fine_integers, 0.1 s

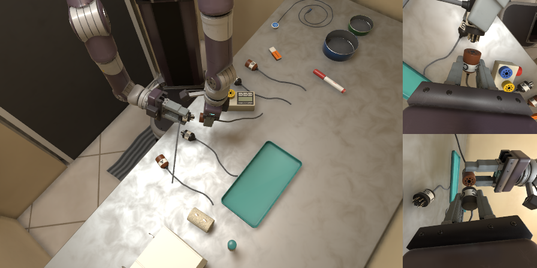R 473 104 118, 44 89 -9, -23 21 95, 31. L 478 184 107, 3 -20 -98, -99 10 -6, 31. Camera 932 230 975, -42 -7 -91, 0 100 -8
47349,10397,11766,1504,20035,17061,3084,47763,18428,10690,20203,-22514,2583,3059

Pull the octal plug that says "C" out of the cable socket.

46788,10145,11985,1157,20077,16517,69,47754,18445,10704,20203,-22514,2584,0
